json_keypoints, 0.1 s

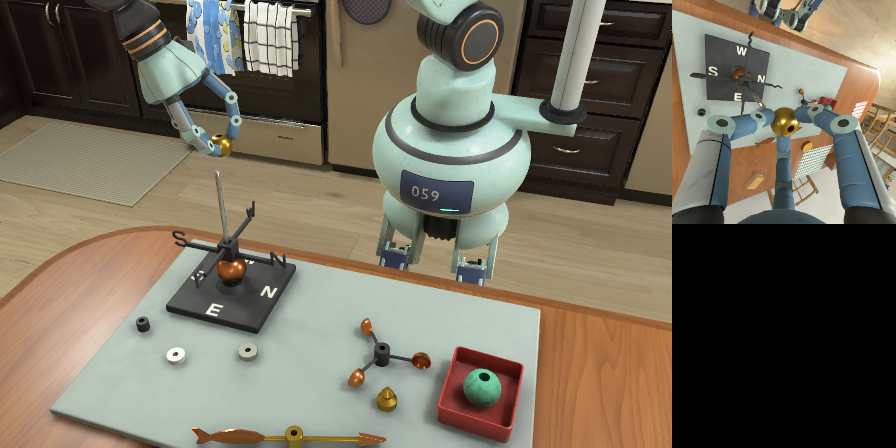R 396 -278 311, -11 44 -89, 27 87 40, 27, tips 0 -20 145, 20 11 146, -19 10 146. Base. Camera 1069 143 720, -76 -27 -59, -33 94 -1
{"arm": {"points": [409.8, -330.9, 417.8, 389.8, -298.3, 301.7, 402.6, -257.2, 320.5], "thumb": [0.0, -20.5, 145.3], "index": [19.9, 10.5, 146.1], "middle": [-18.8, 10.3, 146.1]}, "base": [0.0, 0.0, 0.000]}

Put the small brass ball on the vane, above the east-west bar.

{"arm": {"points": [412.0, -341.7, 414.8, 394.4, -302.6, 301.6, 403.5, -274.3, 314.6], "thumb": [0.0, -2.0, 136.4], "index": [-6.9, -3.6, 130.1], "middle": [7.0, -2.8, 130.1]}, "base": [-0.1, 0.0, 0.000]}
